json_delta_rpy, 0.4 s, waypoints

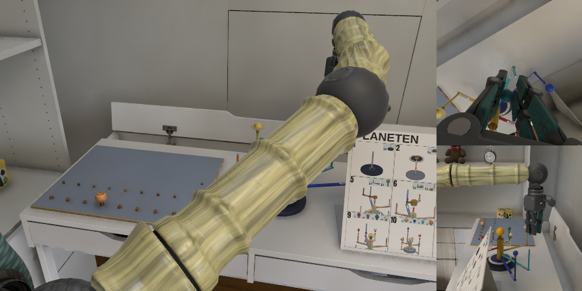R 887 -649 246, -1 0 -100, -77 -64 0, 20. Camera -195 -419 669, 88 10 -46, 11 -99 0

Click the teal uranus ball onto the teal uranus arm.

{"arm": {"position": {"x": 7.2, "y": -21.1, "z": -44.6}, "rotation": {"roll": -0.8, "pitch": -0.5, "yaw": 0.0}, "grip": 0.00}}
